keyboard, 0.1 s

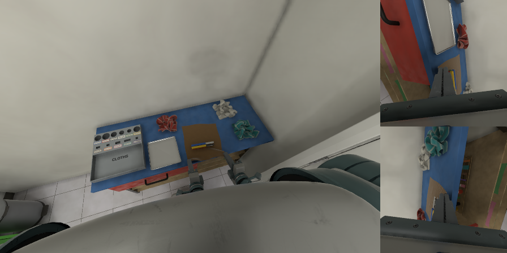R 217 790 287, -19 47 86, 9 88 -46, 2. L -5 792 243, -19 48 86, -9 -88 47, 2. Base. Head -12 58. Camera 1611, 0 85 53, 100 0 0

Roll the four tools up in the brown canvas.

R> x2 L> x2
